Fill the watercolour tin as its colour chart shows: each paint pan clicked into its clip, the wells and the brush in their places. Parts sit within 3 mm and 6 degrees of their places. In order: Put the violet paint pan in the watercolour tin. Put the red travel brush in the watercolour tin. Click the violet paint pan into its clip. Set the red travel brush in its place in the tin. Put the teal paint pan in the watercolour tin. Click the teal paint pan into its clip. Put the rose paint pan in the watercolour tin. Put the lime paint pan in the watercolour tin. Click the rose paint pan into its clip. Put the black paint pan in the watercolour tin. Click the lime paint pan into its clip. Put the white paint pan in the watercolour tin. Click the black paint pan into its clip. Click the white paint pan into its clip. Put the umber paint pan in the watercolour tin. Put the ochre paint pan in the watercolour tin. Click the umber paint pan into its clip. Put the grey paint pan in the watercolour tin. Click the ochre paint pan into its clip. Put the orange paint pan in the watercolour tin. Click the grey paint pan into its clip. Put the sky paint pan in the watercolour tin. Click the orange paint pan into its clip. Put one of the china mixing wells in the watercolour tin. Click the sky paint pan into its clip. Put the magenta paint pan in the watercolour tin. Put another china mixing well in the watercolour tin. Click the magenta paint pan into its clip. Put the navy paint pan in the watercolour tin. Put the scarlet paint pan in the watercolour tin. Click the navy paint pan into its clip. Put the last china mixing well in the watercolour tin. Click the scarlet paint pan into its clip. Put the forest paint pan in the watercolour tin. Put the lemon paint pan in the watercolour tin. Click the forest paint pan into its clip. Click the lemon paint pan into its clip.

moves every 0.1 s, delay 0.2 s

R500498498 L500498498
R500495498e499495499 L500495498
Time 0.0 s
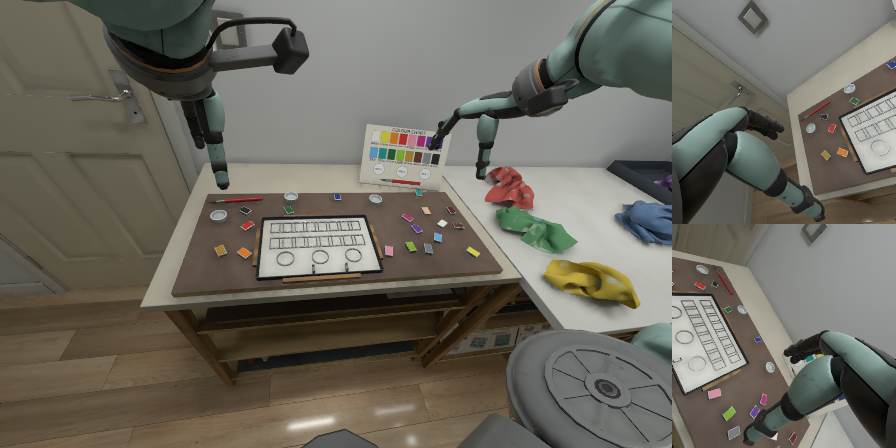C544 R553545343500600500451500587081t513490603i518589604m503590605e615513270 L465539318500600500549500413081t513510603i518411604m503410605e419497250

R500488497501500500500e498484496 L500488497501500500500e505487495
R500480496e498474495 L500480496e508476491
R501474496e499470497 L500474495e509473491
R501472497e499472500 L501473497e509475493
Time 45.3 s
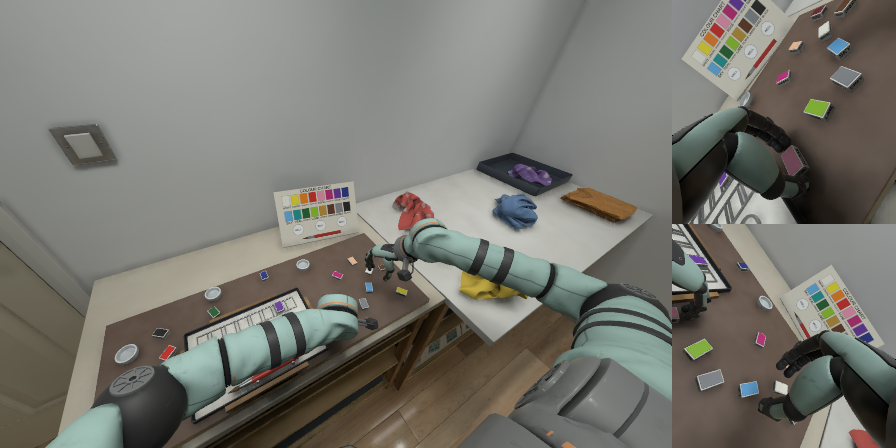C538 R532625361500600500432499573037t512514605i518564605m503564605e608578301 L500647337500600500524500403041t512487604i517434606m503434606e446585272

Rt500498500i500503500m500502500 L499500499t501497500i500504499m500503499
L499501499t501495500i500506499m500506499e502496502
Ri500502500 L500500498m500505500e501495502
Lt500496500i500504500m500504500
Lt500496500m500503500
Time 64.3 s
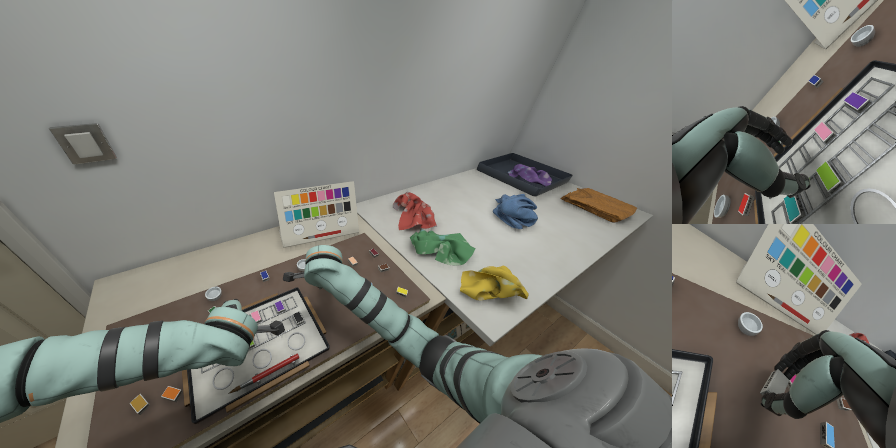C539 R489637359495600504506496600027t512520605i518559605m503559605e551619300 L445632321496600508550509414037t512486605i518436606m503436605e395566259

R456498474501489502500t500504499e477498501 L459494468498499499500
R456499475500488502500t500506499e477497501 L459494469497499499500
R456499475500488502500t501510498i500495499m500496499e477496502 L459495469
R456500475501489502500t501513497i500493499e477493504 L459495469498499499500
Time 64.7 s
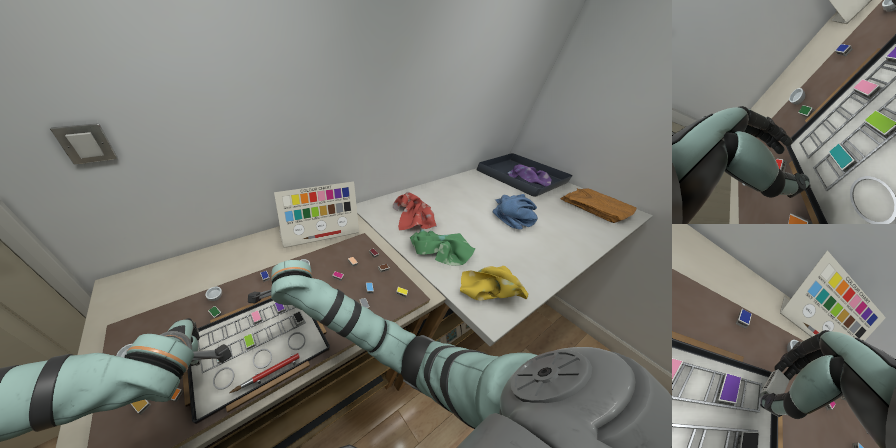C538 R469636349492600504489495599028t512519605i518559605m503559605e541618300 L427630307497600506551506414037t512486605i518436606m503436605e380560243

R456500474501489502500t501513497m501495499e479488511 L459496469498499499500
R456501474500488503500e480483517 L460496470498500499500
R457503476500488503500t501511498e478482516 L460496470497500499500
R458504477500489503500t500510498i499494499m500496499e475485508 L463497472
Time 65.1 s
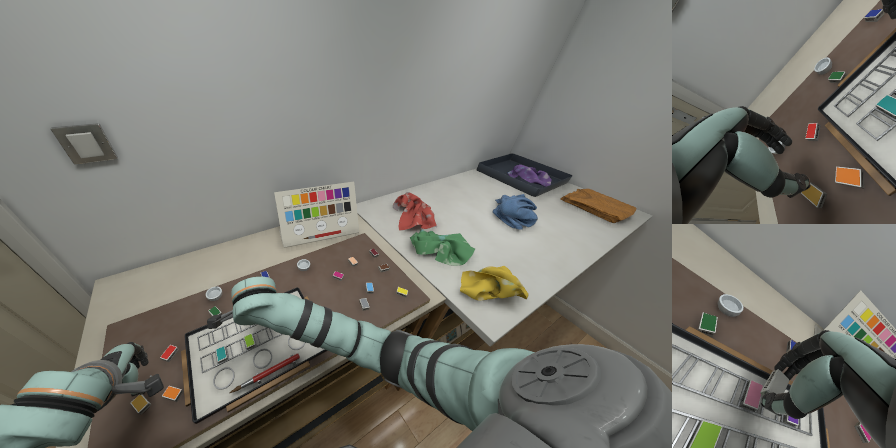C538 R446637336489599504470493595027t512520604i518559605m504559605e531613304 L406628292499600503552503415037t512486605i518436606m503436605e372553222

R459505476500489503500t500508498i499495499e473487501 L468499475499499500500
R465507479500490502500t500507498i500496499m500497499 L478500482499499500500
R474509485499492502500t501506499i500497499 L491499492
R485508491499495502500 L499498499
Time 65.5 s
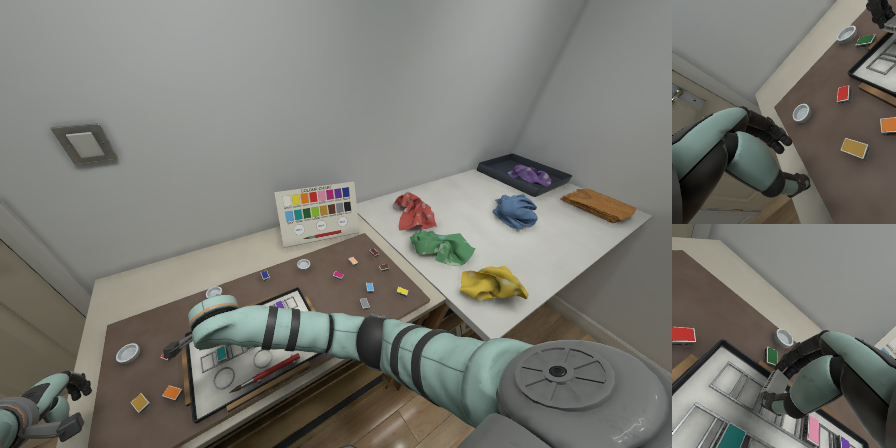C538 R430640327486599503456491590027t512520604i518559605m504559605e520608306 L392628283500600501552501415037t512486605i518436606m503436605e370547207

R495503498t501509498i500495499
Rt501512498i500494499m500496499
hold
hold
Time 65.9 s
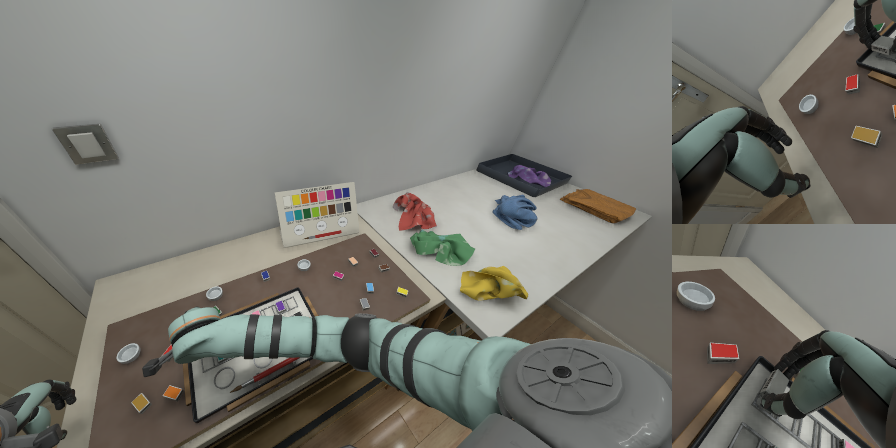C538 R423643324485599501451491587027t513520604i518559605m504559605e517607305 L391628282500600500553500415037t512486605i518436606m503436605e370547206

Rt500510498
Rt500508498i499495499m500496499
R503499500t500506499i500496500m500497499 L503499501
Rt500505499i500497500
R502499500t500505499
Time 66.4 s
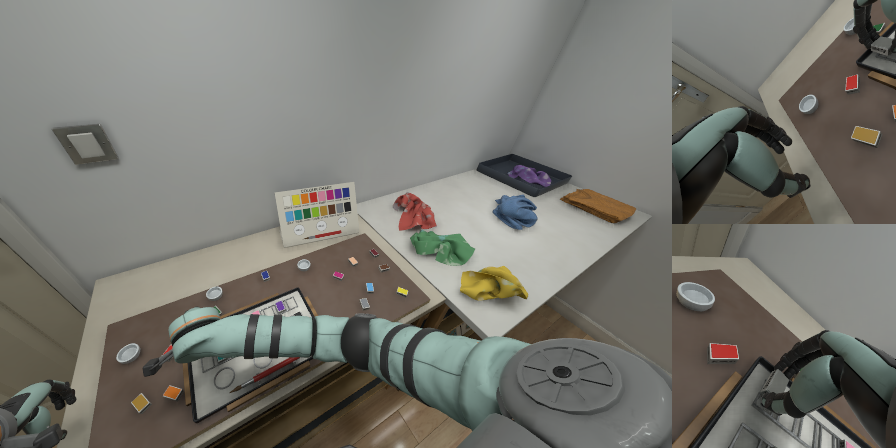C538 R424643324485599501451491587027t512520605i518559605m504559605e517607305 L391628282500600500553500415037t512486605i518436606m503436605e370547206

Rt500504499i500498499m500498499
Rt500503499i500499499
hold
R502502499498500500500t500507499i500497500
